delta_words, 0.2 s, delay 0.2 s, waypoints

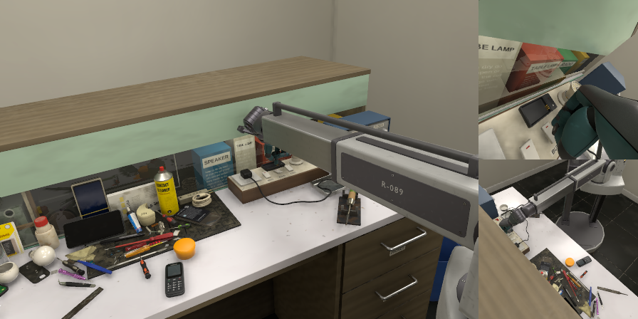R 90 562 1123, 0 100 -1, 67 1 74, 0, tips 21 45 80, 18 50 119, 6 37 88, -9 31 78, -19 32 71. Camera 653, -4 43 90, 100 8 0

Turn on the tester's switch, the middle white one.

R right 9 up 30 near 17 tipaway 1t500500501i500499500m500500500r500500501l500500500
